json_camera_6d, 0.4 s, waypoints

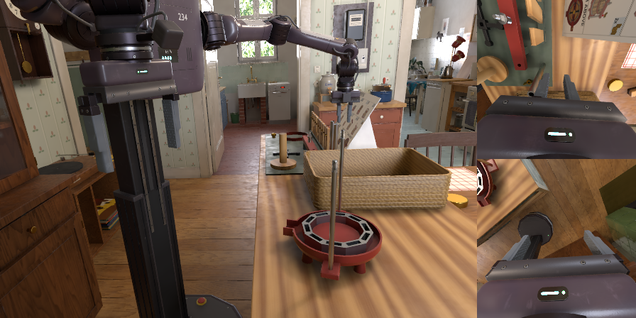R -136 -13 419, 6 95 31, -55 29 -78, 110. L 448 -168 1250, 6 95 30, 99 0 -17, 28. Base. Camera 447, -6 -95 -31
{"right": {"position": [-0.136, -0.013, 0.419], "rotation": [0.833, 0.125, -0.539, -0.550, 0.289, -0.784], "gripper": 0.110}, "left": {"position": [0.448, -0.168, 1.250], "rotation": [0.161, -0.306, 0.938, 0.985, -0.005, -0.170], "gripper": 0.028}, "base": [0.000, 0.000, 0.000]}

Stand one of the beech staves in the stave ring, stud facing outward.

{"right": {"position": [-0.136, -0.013, 0.419], "rotation": [0.833, 0.126, -0.538, -0.550, 0.290, -0.783], "gripper": 0.110}, "left": {"position": [0.408, -0.181, 1.388], "rotation": [0.079, -0.309, 0.948, 0.995, -0.032, -0.094], "gripper": 0.028}, "base": [0.000, 0.000, 0.000]}
